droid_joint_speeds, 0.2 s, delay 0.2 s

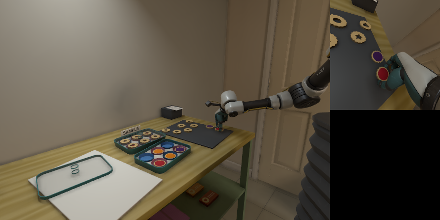R joints -10 49 91 11 -78 90, 333 -605 23, 0 0 -100, 13 -99 0, 30, tips 15 15 125, 15 76 125, 6 45 66, -10 42 59, -22 41 53. Torso joints 430. Base. Camera 480 440 411, 16 -95 -26, -99 -16 -3

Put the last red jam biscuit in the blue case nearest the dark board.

[0.01, 0.28, 0.46, 0.24, -0.34, 0.17, 0.85, 0.000, 0.000, 0.000, 0.000, 0.000, 0.000, 0.000, 0.000, 0.000, 0.000, 0.000, 0.000, 0.000, 0.000, 0.000, 0.000, 0.000, 0.000, 0.00]
